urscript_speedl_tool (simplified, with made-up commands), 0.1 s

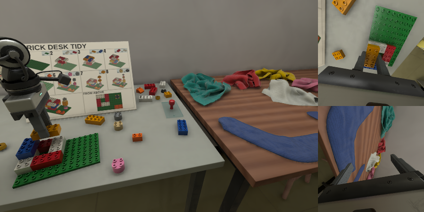R 441 202 285, 0 42 91, -44 -81 38, 110. L -323 263 322, 0 100 0, 38 0 -93, 30. Base. Head 0 30. Camera 336, 0 50 87, 100 0 0

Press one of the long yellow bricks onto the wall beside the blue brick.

right: speedl(in_tool([0.000, 0.000, 0.000, 0.00, 0.00, 0.00]), a=5)
right: rq_move(0)
left: speedl(in_tool([0.000, 0.000, 0.040, 0.00, 0.00, 0.00]), a=5)
left: rq_move(208)
set_base([0.000, 0.000, 0.00])
set_head([0.00, 0.00])
